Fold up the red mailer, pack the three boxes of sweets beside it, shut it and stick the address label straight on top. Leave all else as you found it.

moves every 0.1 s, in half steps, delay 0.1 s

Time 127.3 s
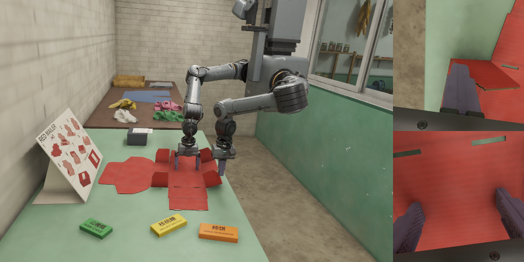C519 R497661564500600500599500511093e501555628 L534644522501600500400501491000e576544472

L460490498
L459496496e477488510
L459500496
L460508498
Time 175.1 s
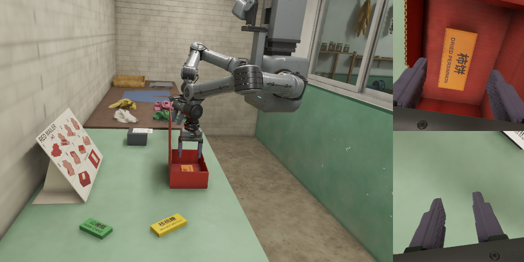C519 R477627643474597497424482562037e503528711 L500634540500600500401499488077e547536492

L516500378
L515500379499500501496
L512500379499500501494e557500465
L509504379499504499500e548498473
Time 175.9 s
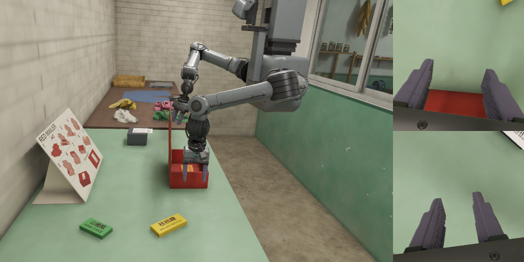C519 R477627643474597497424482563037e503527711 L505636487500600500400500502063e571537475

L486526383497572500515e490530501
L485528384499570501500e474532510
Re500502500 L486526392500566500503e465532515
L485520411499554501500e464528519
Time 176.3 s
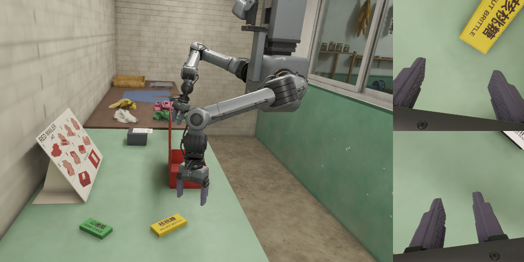C519 R477627643474597497424482563037e502527711 L503641461500600500414500551082e569542475

L491516436499540501500e471530518
L493506466499522501500e483518508
hold
L499502501
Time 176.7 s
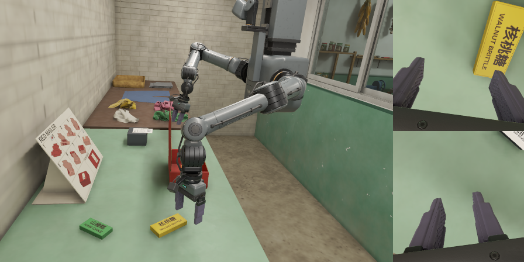C519 R476627643474597497424482562037e503528711 L501644447500600500434500575085e562547479

hold
hold
hold
L500502500
hold
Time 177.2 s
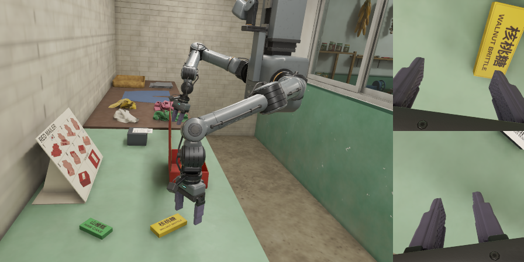C519 R477627643474597497424482562037e503528711 L501645447500600500434500575085e562548479

hold
hold
B504498500
L501500501 B516494500
B530489500
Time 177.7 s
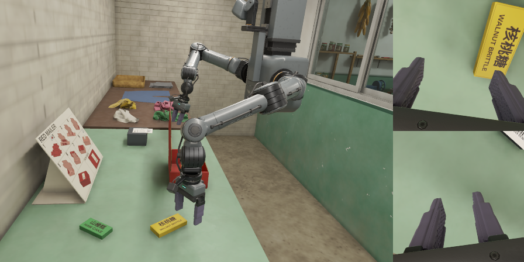C519 R476627643474597497424482562037e502528711 L500645447500600500434500575085e562548479

B539486500
B540485500
B532488500
B517494500
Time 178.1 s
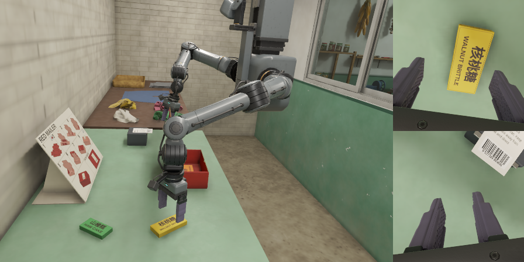C519 R460627645474597497424482563037e486528713 L484645448499600500434500575085e546548480

L504502499
hold
hold
hold
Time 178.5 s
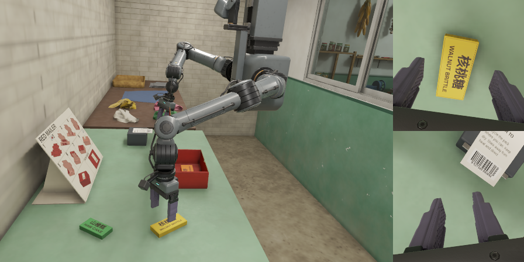C519 R456627645474597497424482562037e481528713 L480645449500600500434500575085e541548481

hold
L511520509
L522540518500500500497
L527548521
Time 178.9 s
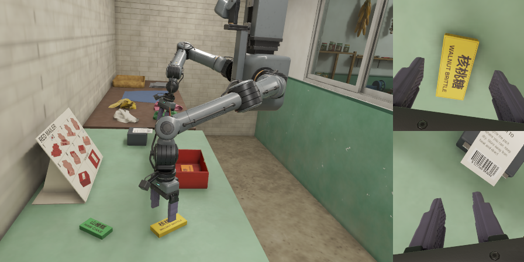C519 R456627645474597497424482563037e482528713 L480647449500600500434500575085e542548480

L522544518
L514536512
L504528504
L500524500
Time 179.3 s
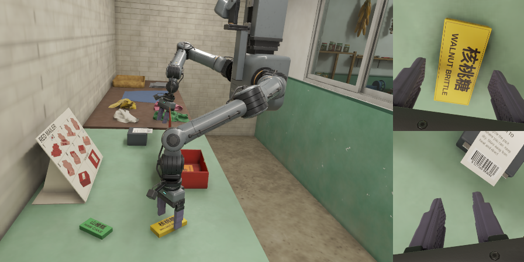C519 R456627645474597497424482562037e482528713 L485656453500600500434500575082e546552478

L500524500
L500516500
hold
hold
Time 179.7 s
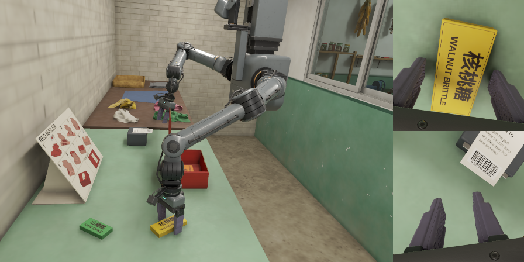C519 R456627645474597497424482562037e482528713 L485661454500600500434500575082e545555479

L500498500500502500466
hold
hold
hold
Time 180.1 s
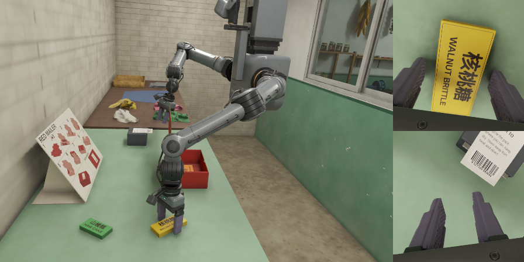C519 R456627645474597497424482562037e482528713 L485661453500600500435500576082e545554479

hold
hold
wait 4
L500500497
hold
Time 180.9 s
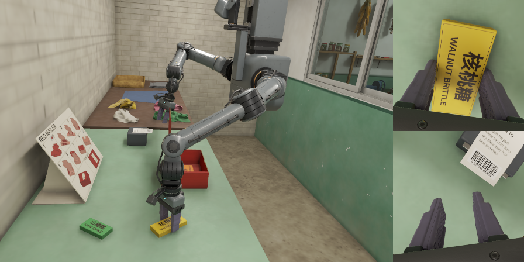C519 R456627645474597497424482562037e482528713 L485661453500600500435500576054e545554479

hold
hold
L500474500
L500444500
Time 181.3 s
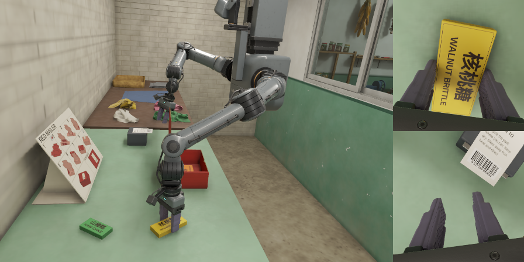C519 R456627645474597497424482562037e482528713 L485660453500600500435500576054e545555479

L499418499
L503406506501498499500
L510412520501490499500
L522430539501480499500
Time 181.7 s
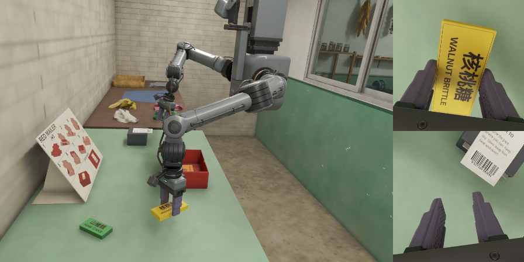C519 R456627645474597497424482563037e482528713 L485642454499600500433500575054e550546476

L536458567501464499500e555478480
L548480589500448500500
L554494602500442500500
L555498606501442499500
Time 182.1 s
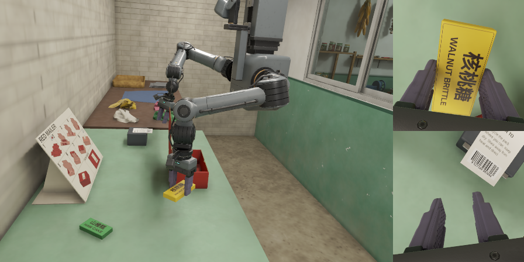C519 R456627645474597497424482562037e482528713 L494634470499600499414500550054e562542472

L548498607501442499500
L539498610501444499500
L525500612501458499500e484498503
L512500615501474499500e464490508
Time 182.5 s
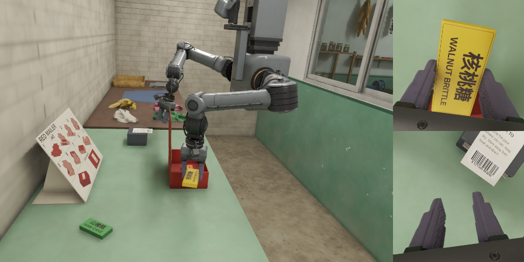C519 R456627645474597497424482563037e482528713 L504634494500600499401500511054e569544470

L498500617503484500500e441480518
L491500618501488499500e421480525
L484498620501490499500e410484532
L484502622501490499500e404482543
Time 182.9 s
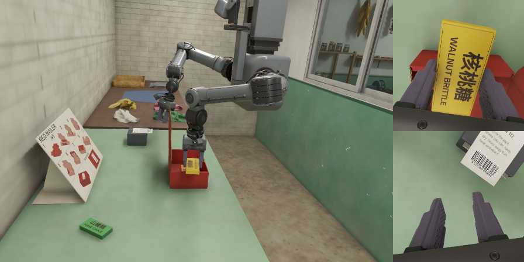C519 R456626645474597497424482563037e482528713 L503633519500600499400500498054e557540474

L487500617500488500500e403476557
L486498610500488500500e412482558
L488498589501490499500e432494547
L492500566503494500500e451498541
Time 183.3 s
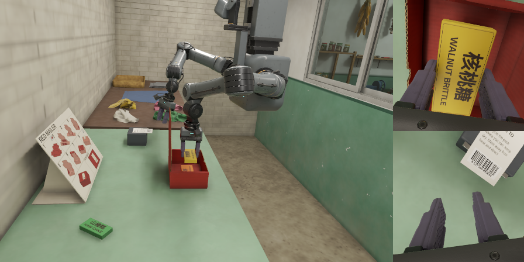C519 R456627645474597497424482562037e482528713 L499633544500600500401500490054e536536485

L495500534e476500521
L498498510
L500498500500500500500
hold
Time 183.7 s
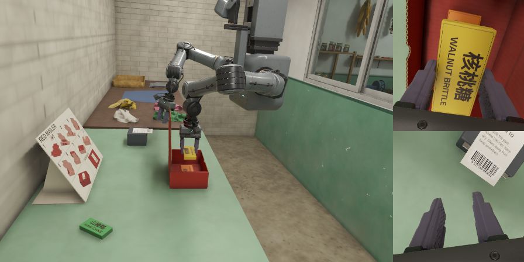C519 R456627645474597497424482562037e482528713 L498633551500600500401500488054e529536490

L500502500
L499518499
L499536499
L500552500
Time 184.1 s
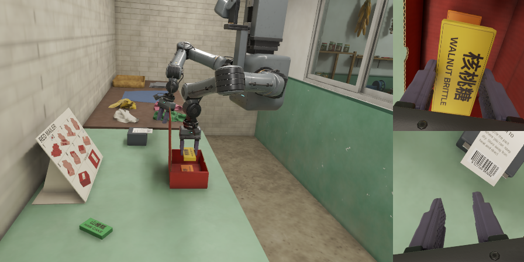C519 R456627645474597497424482563037e482528713 L498636551500600500401500488054e529537490

L499560501
L499556501
L499546499
L500536500
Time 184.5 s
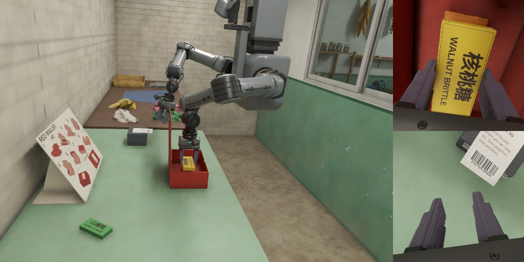C519 R456627645474597497424482562037e482528713 L498648551500600500401500488054e527545492

L500530500
L500522500
L500514500500500500520e496502504
L500506500
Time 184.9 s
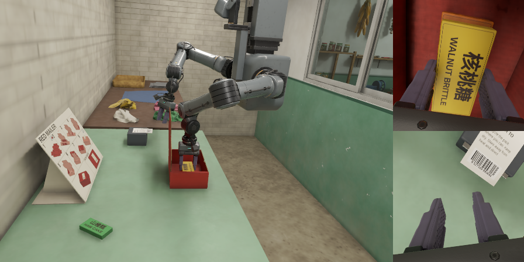C519 R456627645474597497424482562037e482528713 L498655551500600500401500488054e526550492

hold
hold
hold
hold
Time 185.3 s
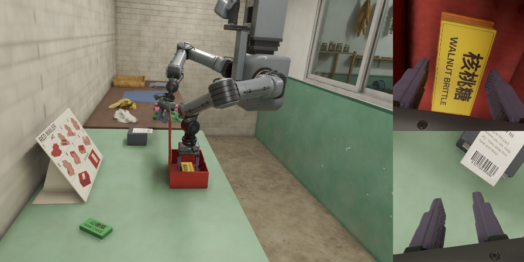C519 R456627645474597497424482562037e482528713 L498655551500600500401500488074e525549493

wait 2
L500474500
L499446499
L499420496
L502412490500502500497
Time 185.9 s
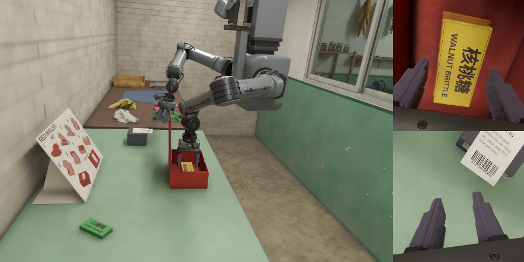C519 R456627645474597497424482563037e482528713 L498649551500600500401500488074e527546492

L506432459500514500500e541454471
L510460424499530499500
L513482397500540500500
L515494385500544500494
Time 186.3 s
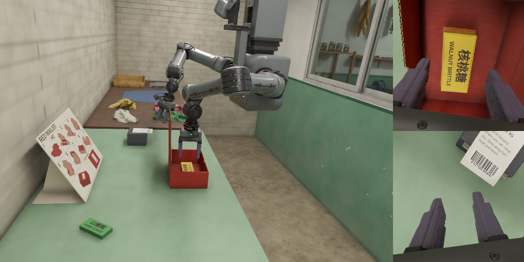C519 R456627645474597496424482563037e482528713 L499635542500600500400500500071e536537485

L516500380500546500500e592500453
L515500382500546500496e587500462
L512500382499546501500e581506470
L506502384497546500500e562508479
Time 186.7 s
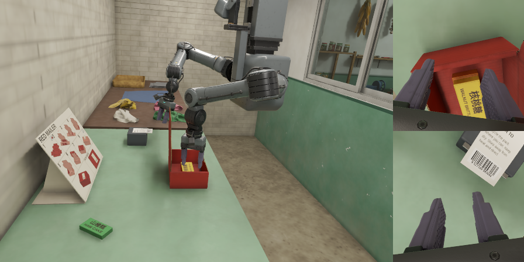C519 R456627645474597496424482562037e482528713 L503634516500600501406500533061e556537474

L494506395497550500500e542504487
L484510407500554500504
L475512418500562500500
L467512425499570501508
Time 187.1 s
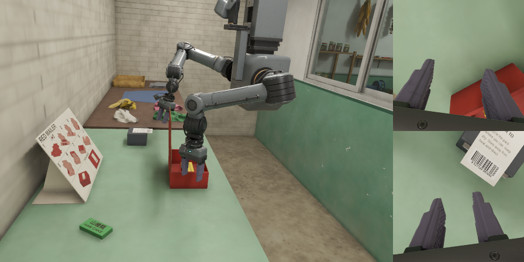C519 R456627645474597497424482563037e482528713 L502635493500600501425500566061e566538471

L458516430499572501500
L454518431499572501508
L450518432499572501500
L450520432499572501504e448518517
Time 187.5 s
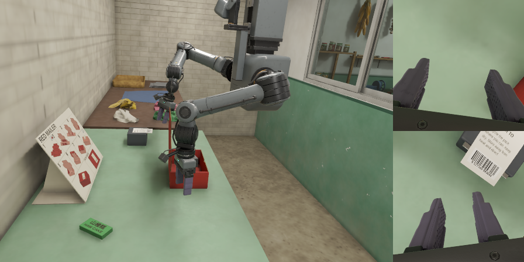C519 R456627645474597497424482562037e482528713 L494638476500600500469500595073e560538473

L450520432499574501500e451526517
L452520435500572500503e445524520
L458516441500562500500e445524523
L464512454499550501500e453518526
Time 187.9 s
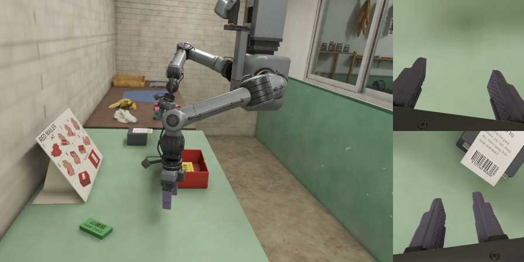C519 R456627645474597497424482562037e482528713 L483643461500600500523499597080e548543477

L482508474499530501500e475512511
hold
hold
hold
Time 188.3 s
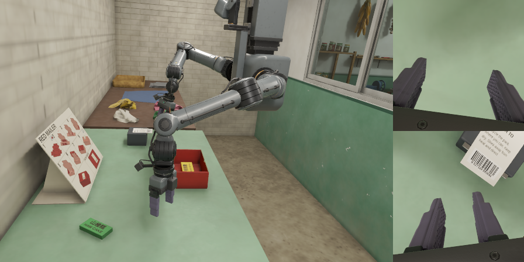C519 R456627645474597497424482562037e482528713 L478645455500600500546500589080e542546480

hold
B507499500
B519498500
B532497500
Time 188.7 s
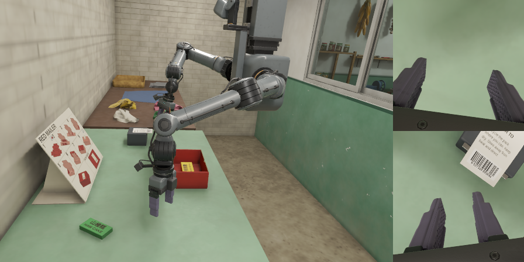C519 R454627645475597497424482562037e481528713 L477645455500600500546500589080e541546480

B543495500
B552494500
B558493499
B561493499
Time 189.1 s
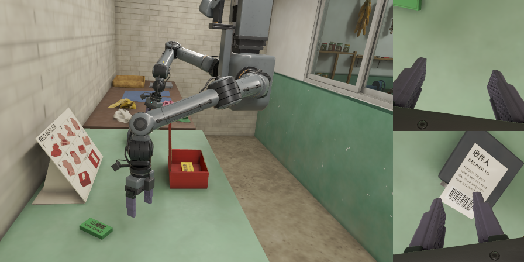C519 R434627642474597497424482563037e463528710 L457645452500600500546500589080e524545477

B561493500
B558494500
B552494500
B543495500
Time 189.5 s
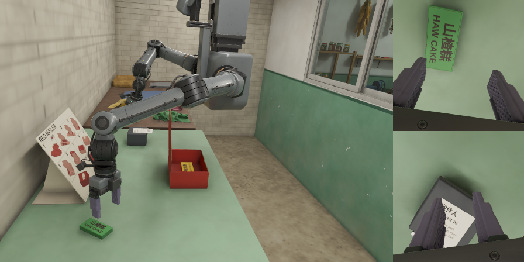C519 R407627638474597497424482563037e437528706 L430644448500600500546500589080e497546473

B533496500
B520498499
L503502500
hold
